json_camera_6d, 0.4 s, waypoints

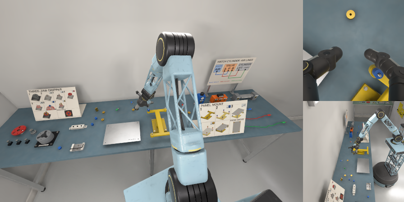R -104 55 1113, -30 44 85, 74 -46 49, 39, tips 0 -32 176, 30 125 157, 0 30 178, -30 125 157. Base. Camera 928, 0 -74 -68
{"arm": {"position": [-0.104, 0.055, 1.113], "rotation": [-0.603, -0.775, 0.189, 0.741, -0.456, 0.493], "gripper": 0.039, "thumb": [0.000, -0.032, 0.176], "index": [0.030, 0.125, 0.157], "middle": [0.000, 0.030, 0.178], "ring": [-0.030, 0.125, 0.157]}, "base": [0.000, 0.000, 0.000]}

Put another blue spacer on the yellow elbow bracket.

{"arm": {"position": [-0.274, 0.069, 1.106], "rotation": [-0.557, -0.809, 0.190, 0.778, -0.428, 0.459], "gripper": 0.040, "thumb": [0.000, -0.032, 0.176], "index": [0.030, 0.125, 0.157], "middle": [0.000, 0.030, 0.178], "ring": [-0.030, 0.125, 0.157]}, "base": [0.000, 0.000, 0.000]}
